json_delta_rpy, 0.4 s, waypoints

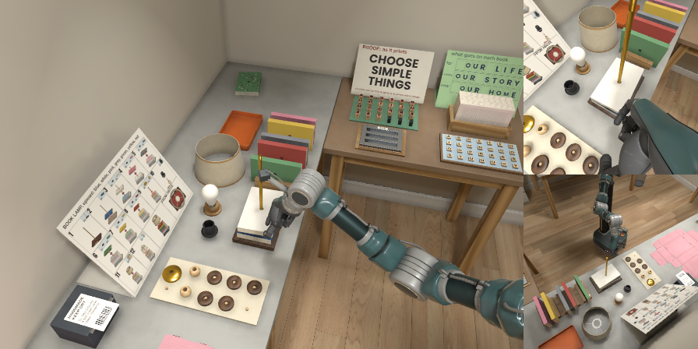R 545 -563 169, 47 36 -81, -5 -90 -43, 31, tips 16 15 108, 16 79 108, 6 43 75, -10 40 66, -21 39 59. Base. Camera 527 140 1054, 3 -72 -69, -100 -2 -1

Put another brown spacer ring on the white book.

{"arm": {"position": {"x": 23.0, "y": 50.6, "z": -43.9}, "rotation": {"roll": -12.7, "pitch": 11.0, "yaw": 18.9}, "grip": 0.33, "thumb": {"thumb_x": -0.1, "thumb_y": 0.0, "thumb_z": 0.0}, "index": {"index_x": 0.0, "index_y": 0.1, "index_z": -0.1}, "middle": {"middle_x": 0.1, "middle_y": 0.1, "middle_z": -0.1}, "ring": {"ring_x": -0.1, "ring_y": 0.2, "ring_z": 0.4}, "little": {"little_x": 0.3, "little_y": 0.0, "little_z": 0.0}}, "base": {"forward": 0.1, "left": -0.2, "turn_left": 0.0}}
